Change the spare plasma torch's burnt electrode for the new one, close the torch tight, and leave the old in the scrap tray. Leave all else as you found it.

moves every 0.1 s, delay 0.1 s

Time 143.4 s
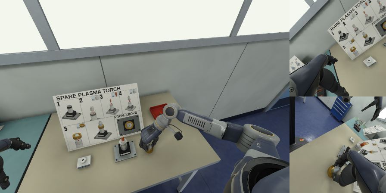C539 R509645327500600500409500460019t514529624i524562626m506562625r490540562l479539556e599592305 L399600289500600500528500404096t515512623i521394624m504394625r487393622l472396602e388602210

R500480499500496501500r500500497l500500498
R501471499500491501500r500501497l500500498
R501462499500487500500e494479516
R500455499500483500500e489473521
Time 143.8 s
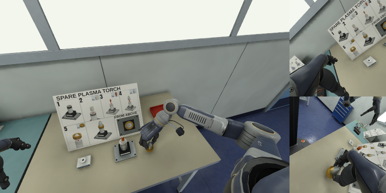C539 R509633327500600500414500449019t514528624i524562626m506562626r490541558l479540553e598586309 L399600289500600500528500404096t515512623i521394624m504394625r487393622l472396602e388601210

R499452499500481500500r499501498l500501499e486473521
R498451499500481500500e484474520
R492453498500480500500e476473523
R481458498500478500500r500501499l500501499e466474526
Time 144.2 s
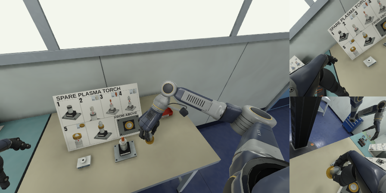C539 R508614327500600500430500429019t514528624i524562626m506562626r490542557l479541552e590574318 L399600289500600500528500404096t515512623i521394624m504394625r487393622l472396602e388602210

R469469497500479500500
R459482496500481499500
R454492496500483499500e443489520
R452497496500485500500e444490514
